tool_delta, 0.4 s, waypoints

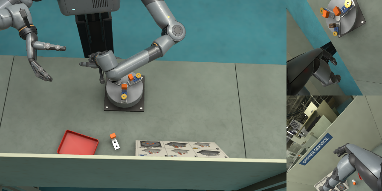R -267 1013 557, 91 22 -34, -39 28 -88, 96, tips 17 -13 122, 29 106 123, 6 107 125, -18 107 121. L -210 1335 736, -86 47 18, -48 -68 -55, 19, tips 17 -22 123, 26 -71 125, 6 -44 75, -13 -40 67. Camera 1641, 4 92 40, 100 -5 0

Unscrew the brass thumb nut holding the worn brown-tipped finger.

R500499500 L485449526541514506501t500500500i500500500m500500499r500499500
